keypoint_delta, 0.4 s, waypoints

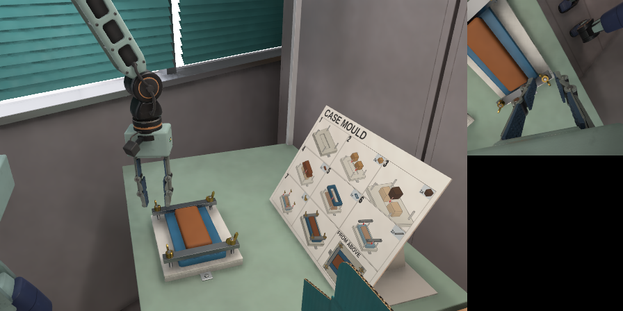R -194 485 800, 0 100 0, -100 0 -1, 42. Base. Camera 568, 0 42 91, 100 1 0

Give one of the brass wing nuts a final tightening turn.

R523470427501499501501499498 B500500500
